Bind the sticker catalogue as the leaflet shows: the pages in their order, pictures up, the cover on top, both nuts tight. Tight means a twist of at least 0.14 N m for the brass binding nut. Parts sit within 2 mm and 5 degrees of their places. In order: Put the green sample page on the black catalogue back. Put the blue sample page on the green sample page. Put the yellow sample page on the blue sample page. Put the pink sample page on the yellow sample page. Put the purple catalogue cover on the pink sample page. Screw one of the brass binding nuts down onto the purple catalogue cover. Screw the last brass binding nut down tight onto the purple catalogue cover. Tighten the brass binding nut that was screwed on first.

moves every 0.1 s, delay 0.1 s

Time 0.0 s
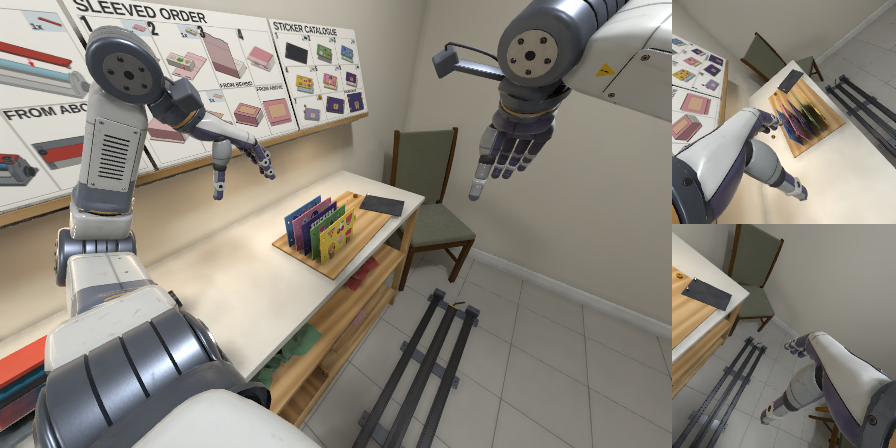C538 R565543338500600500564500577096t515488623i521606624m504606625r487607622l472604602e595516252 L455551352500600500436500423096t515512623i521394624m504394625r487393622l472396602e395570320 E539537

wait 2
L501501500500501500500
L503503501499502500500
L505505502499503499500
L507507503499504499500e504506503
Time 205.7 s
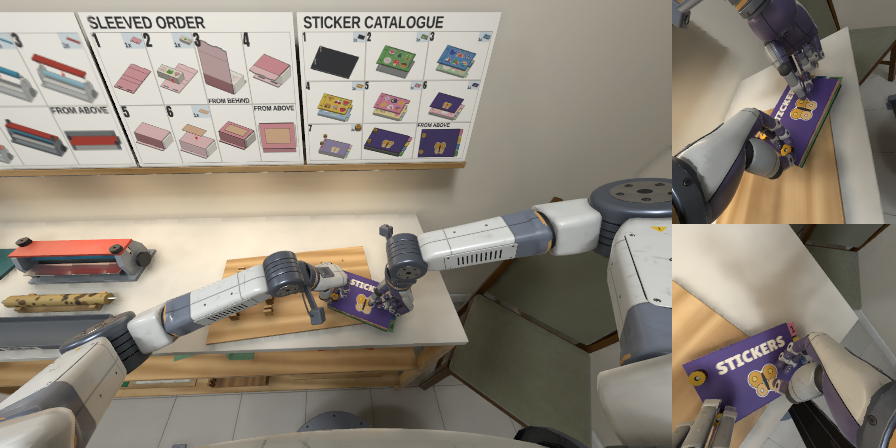C546 R528643316444583491581556514013t515533624i523562625m506561625r490540566l479539559e607555305 L499644321502600502412503453010t517465624i524441624m505439624r490460560l479460555e401609280 E497545

L501501502499545499500r500499497l500500498
L501501502500545499500t497482493i499507497l500499498
L501501502500546499500t497482494i499507498m500509497r500499498
Ri501503502m501509504 L501501502499546500500t497483494i499506498l500499499
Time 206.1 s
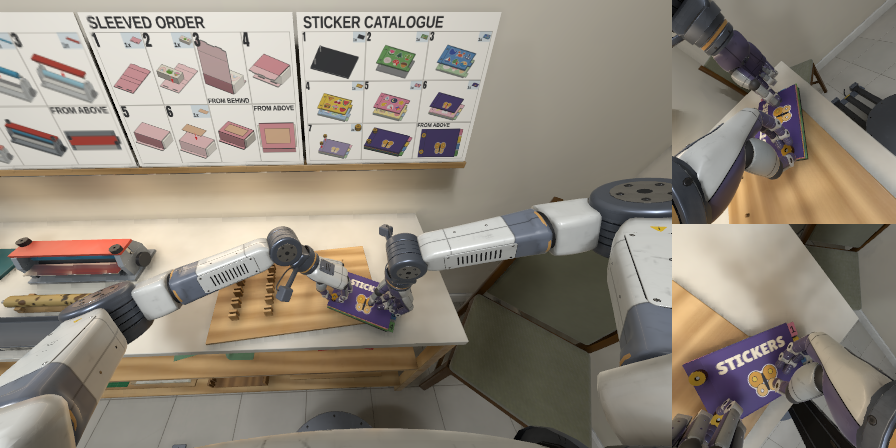C546 R528643316444583491581556514013t515533624i524561625m506561625r490540566l479539559e607555305 L499644322503600500401503515011t517466624i524441624m506439625r490459557l479459552e402599290 E497545

L502501502499546500500r500499499l500499499
L502501502499545500500t496484494m500508497r499498499
L501501501499539500500t496485495i498506498m500507497
Ri501504501 L501501501499532500500t495486495
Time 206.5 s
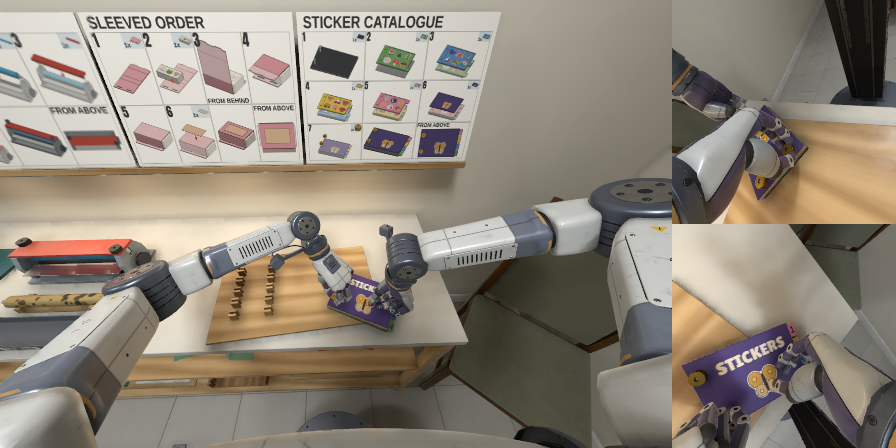C546 R528643316444583491581556514012t515533624i524560626m506560626r490540566l479539559e607555305 L499644322503600497430504571011t517466624i524440625m506440625r490458556l478458551e414596299 E497545

Rm500510503 L501501500499519500500m500506497
L501501500500508501500t494486495
hold
L501501500500501500500
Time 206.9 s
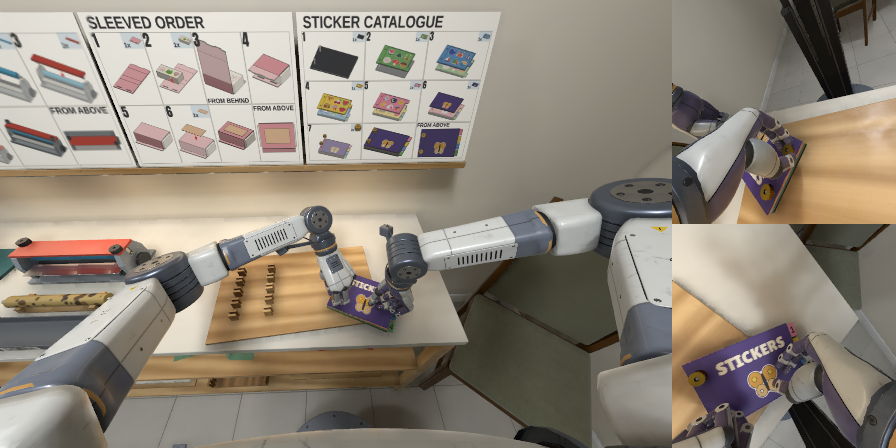C546 R528643316444582491581557514012t515533624i524560626m506560626r490540566l479539559e607555305 L499644322502600496448504585012t517466624i523439625m505440625r490457556l478458551e422594303 E497545

Ri501505500m501511502 Lt493485495
hold
L501501501500509500500
L501501502500526500500
Ri500504501 L502501502500540500500e536485516
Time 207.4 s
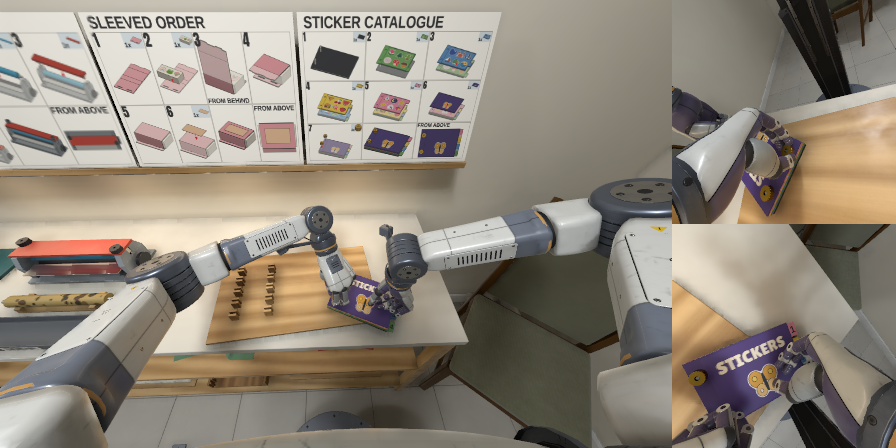C546 R528643316444583491581556514013t515533624i524562625m506561625r490540566l479539559e607555305 L499644322502600496452504588012t516466624i523440625m506439625r490457556l478458551e423594304 E497545

Ri500503501 L504501502499545500500e539475519
Rm500509503 L503501502499538500500t491486495i500504499m501508497e532474516
L503501502499520500500
hold
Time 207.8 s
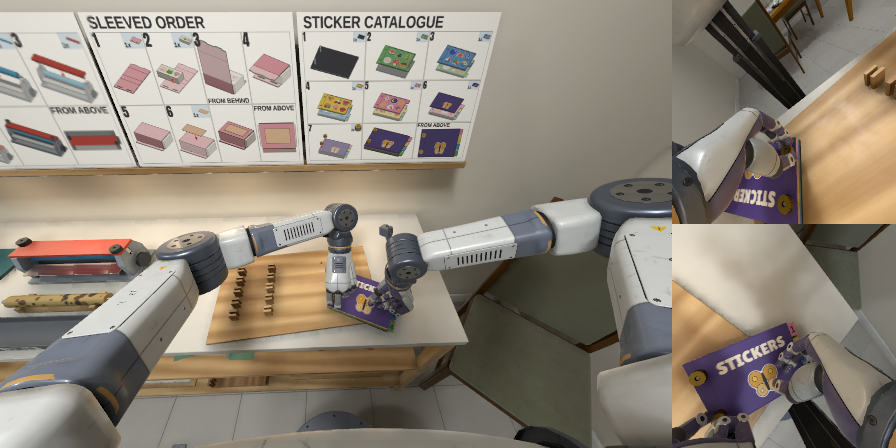C546 R527643316444583491581556514013t515533624i524561625m506561625r490540566l479539559e607555305 L499644322500600496505504600011t518465624i524440625m506439625r490457556l478458551e436585310 E497545

Lt495489496m500507498
Lt496490496i499506498m500506498
Rm501510503 Lt497492497i499504498m500505498
Ri501503502 L500502501500499501500t499497499i500502499m500502499
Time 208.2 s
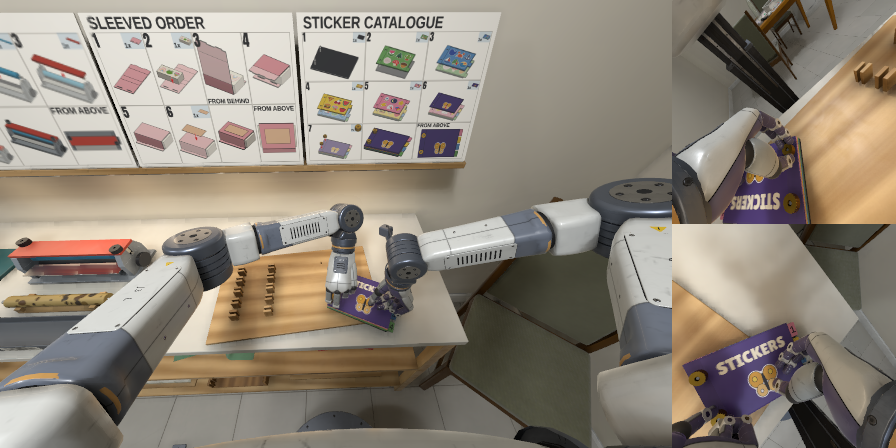C546 R528643316444583491581556514013t515533624i524561625m506560625r490540566l479539559e607555305 L500644322500600495511505599012t514466624i525439625m506439625r490457556l478458551e438584311 E497545

L500502501500498500500t500501500i500499500m500499500
L500502500500497500500t500503500i500497500m500496500
L499501500500495500500t500505500i500495500m500494500
L500500501500491500500t500508500i499494500m500493500r500501502l500501501
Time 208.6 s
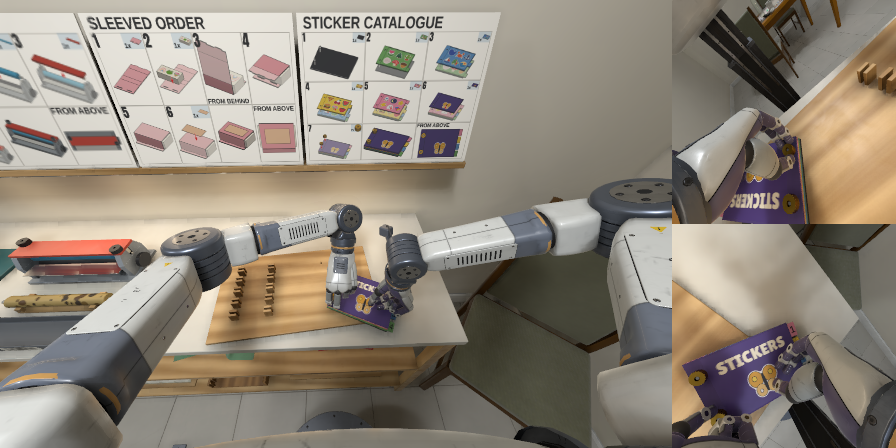C546 R527643316444582491581557514012t515533624i524560626m506561625r490540566l479539559e607555305 L500644322499600496508504600015t514467624i525437625m506438625r490457556l478458551e438585311 E497545

Rm501510504 L500498501500485500500t501507500i499497500m500497500r500502506l501502505
L499498501500471500500r500501505l500502504e474504495
L499500501500458500500t501501500r500501503l501502506
Ri500505501 L498500501500450500500r501502504
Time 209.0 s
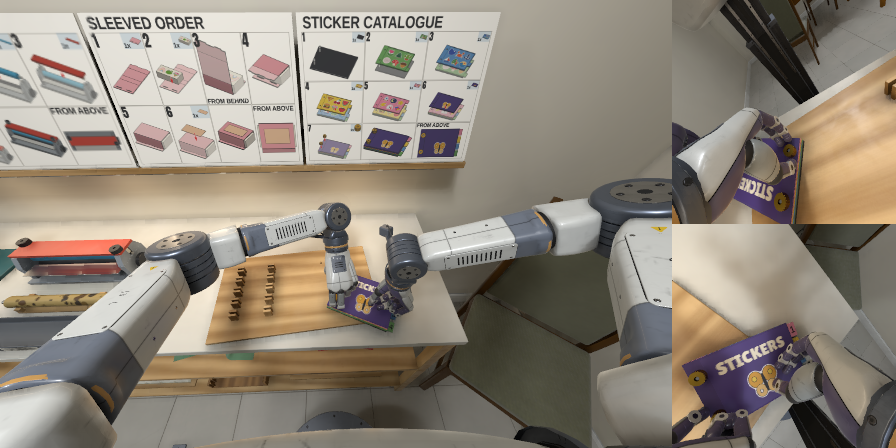C546 R527643316444582491581557514012t515533624i524560626m506560626r490540566l479539559e606555305 L499643322500600496476504597027t515475624i524433625m506432625r490459561l478460555e431586309 E497545

L499500500500448500500l501500504e451510480
Ri500506500 L499500500500448500500t500499500r500501503l500500502
L500500500500448499500r500500502
L500500500500449499500
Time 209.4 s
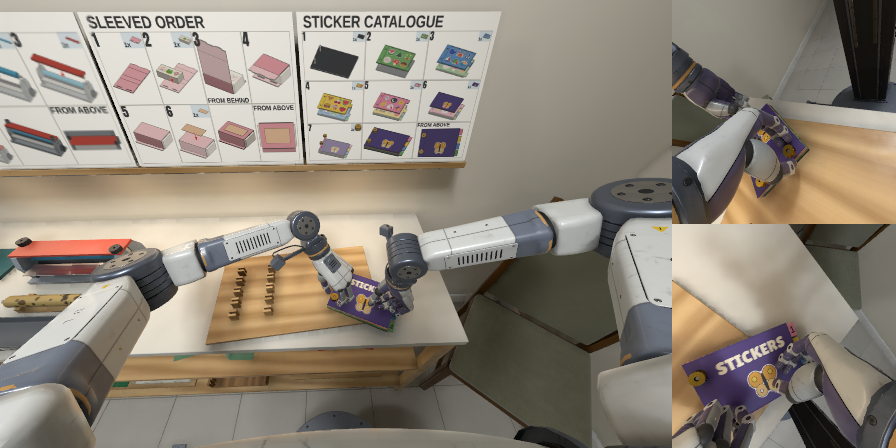C546 R528643316444582491581557514013t515533624i523561625m506560626r490540566l479539559e607555305 L499643322502600498416503555027t515474624i524433625m506432625r490461564l479461559e412590302 E497545

Rm500511502 L500501500500450499500r500499501
Ri501504501 L501500499501451499500e479522470
L502500499501451500500e493543462
L501501500501459500500
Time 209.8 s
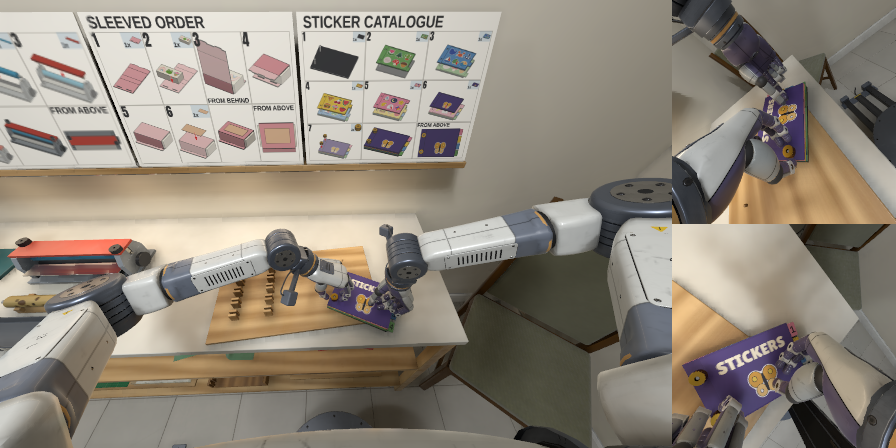C546 R528643316444582491581557514013t515533624i523562625m506561625r490540566l479539559e607555305 L500643321503600500401503486026t515474624i524433625m506432625r490460566l478461559e399594291 E497545

Ri501503501 L500503502501471500500e504526479
L500503502501483500500
Ri501503502m501510503
Ri501503502
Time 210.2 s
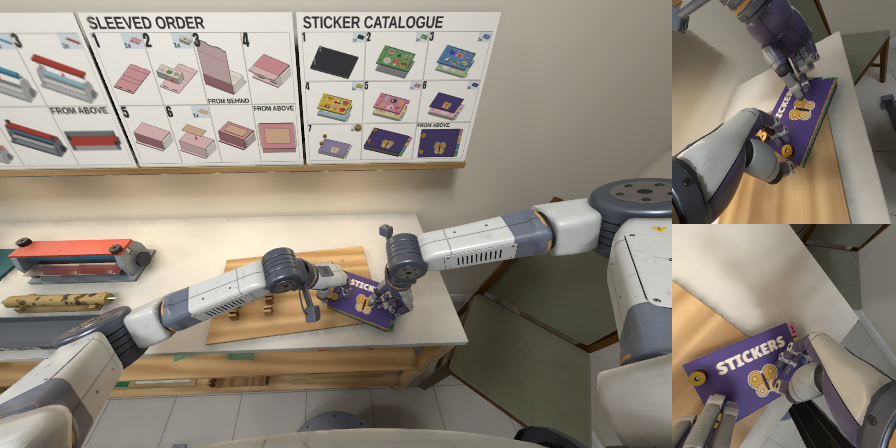C546 R527643316444582491581557514013t515533624i524561625m506561625r490540566l479539559e607555305 L499644322503600502413504451026t515474624i524433625m506432625r490460566l478461559e400606282 E497545

Rm501510504
hold
Ri501504501
Lt500499500m500502500
L500501501500499500500t500496500i500503500m500505500
L500501500500497499500
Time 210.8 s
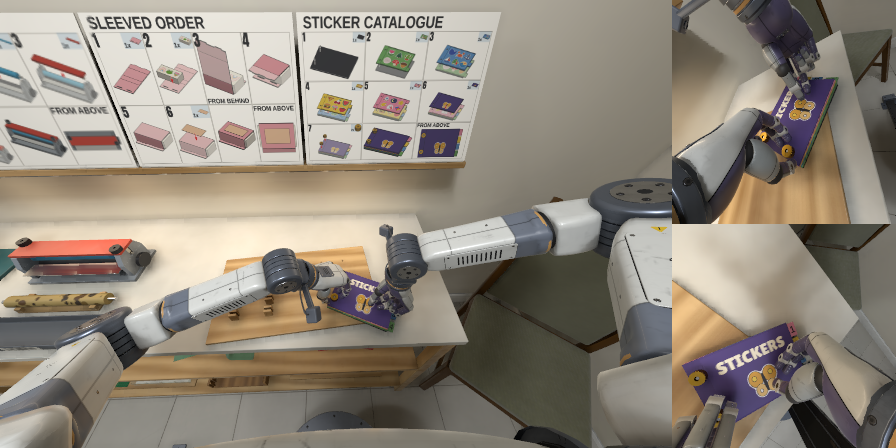C546 R528643316444582491581557514012t515533624i524560626m506561626r490540566l479539559e607555305 L499644322503600502413503451026t515474624i524433625m506433625r490460566l478461559e400607281 E497545

L501502500i500503500m500505500
Lt500497500i500503500m500504500
Rm500510503 L500502501500501500500i500503501m500501500
Ri501505501 L500502501499503501500t501496500i500503500m500499499
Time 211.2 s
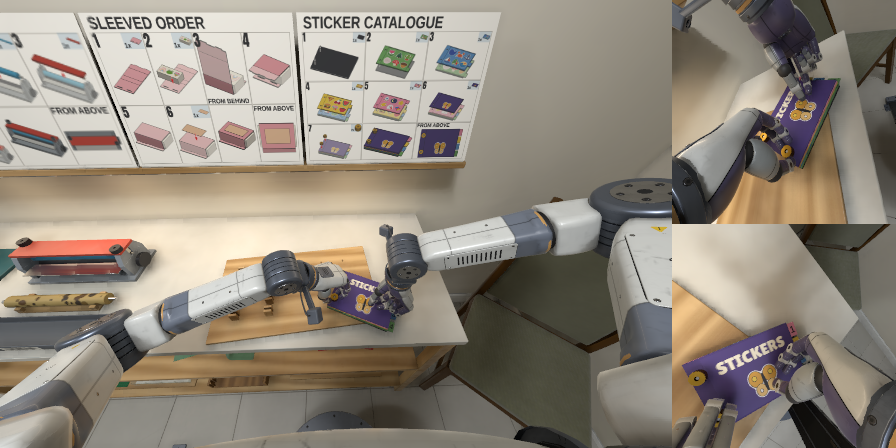C546 R528643316444583491581556514012t515533624i524560626m506561626r490540566l479539559e607555305 L500644321504600502414504449018t514470624i524437625m506438626r490460566l478461559e400607281 E497545

L500502501499507500500t501496500i500504500
L500502501500512500500t501493498m500505498
L500502502500521500500t502482494i498508497m499511496r500500498l501499498
L500502502500532500500t503473489i497513495m499516494r500500497
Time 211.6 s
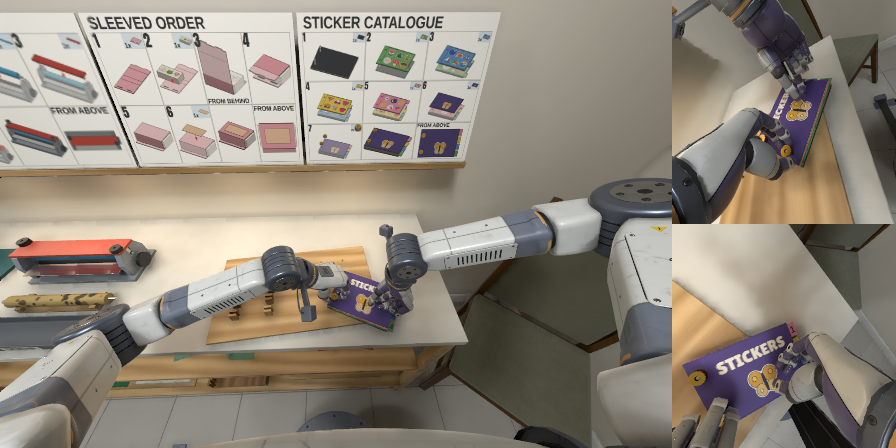C546 R528643316444583491581556514013t515533624i524561626m506561626r490540566l479539559e607555305 L500644321503600501408504461014t515468624i524440625m506438625r490460566l478461559e399605282 E497545

L500502503500539500500t502475489i498511495m499514494l501499497
Rm500510502 L500501503500540499500t499476490r500500497
Ri500505500 L500501502499536499500t495478491m500512495r500500497l500500498
L500501501499530500500t492480492l500500498
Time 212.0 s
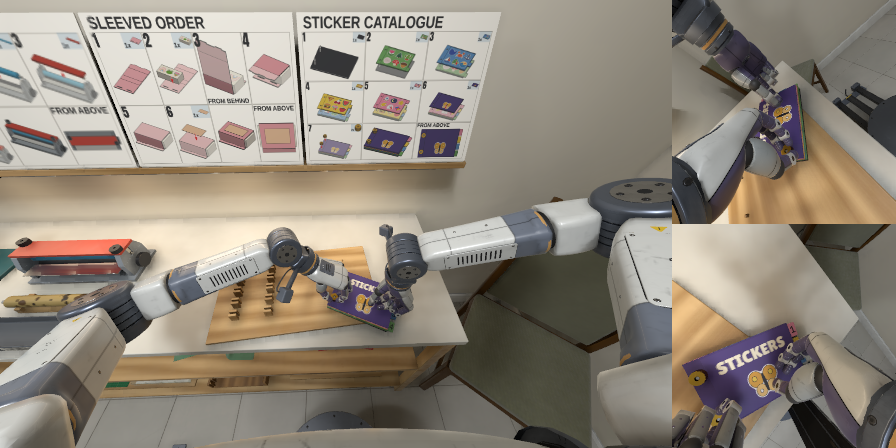C546 R528643316444583491581556514012t515533624i524560625m506560625r490540566l479539559e607555305 L499644322504600500401504513007t523464623i524442624m505441624r490460562l479460556e401598290 E497545

Ri500505501 L501500501499519500500t488483493i498510497m501510496r500500497l500500498
L500500500500509500500t493483493i498509497l500499498
Lt492485495m501508497r500499497l500499498
Rm501511503 Lt491487495i499509497m501507497l500499498
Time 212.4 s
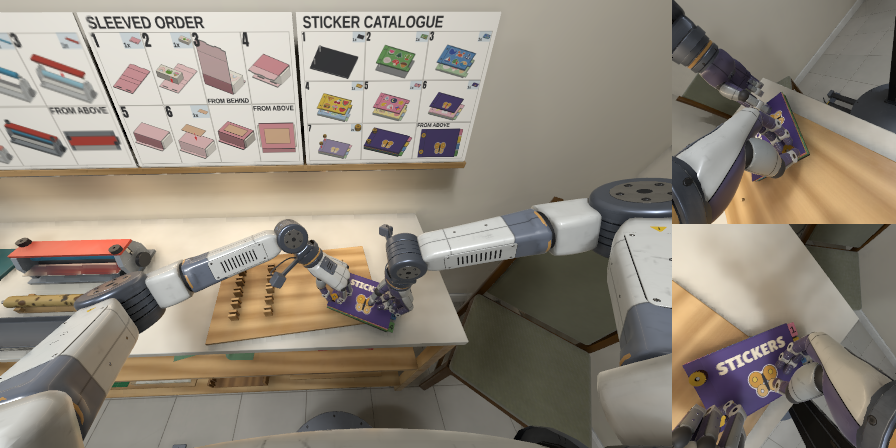C546 R527643316444582491581557514013t515533624i523561625m506560625r490540566l479539559e607555305 L499644322504600499407504535006t527463622i523440625m504443624r490460559l479459554e406597294 E497545

Rm501511503 Lt490488497i499508498l500499498
Ri501504501m502511504 L500500500t493490497i499507498m501506498
L500499500t492496499i499502499m501500499r500500502l501501501
Ri501504502 L500496500t492507501i500495500m501492500r500501506l500501503
L500492500t492512501i500491500m501488500l500502505
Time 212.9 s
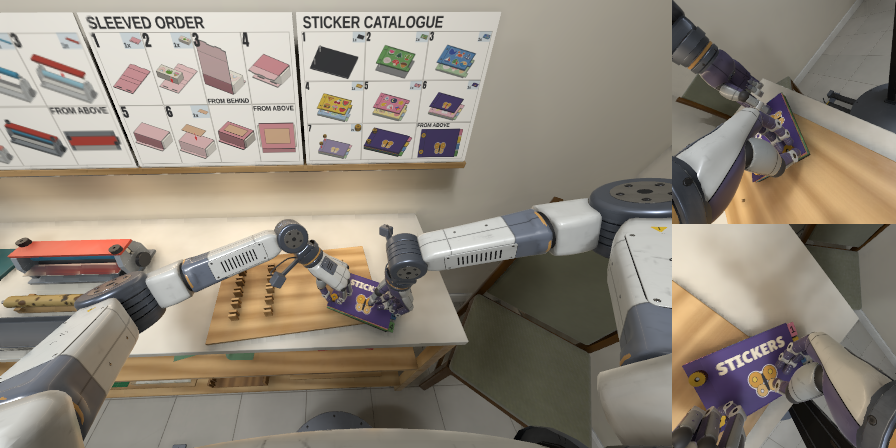C546 R527643316444582491581557514013t515533624i524561625m506561625r490540566l479539559e607555305 L499644322504600499407504536007t527464623i524440625m505443625r491459558l478459552e406597294 E497545

L500489501t490512501i500490500m501489500
Ri501504501 L500491502t493508501i500494501m501493501r499500502
L500494502499498500500t496503500i500498500m501498500r500500502l500500502
Rm500510503 L500497502499493500500r500500502
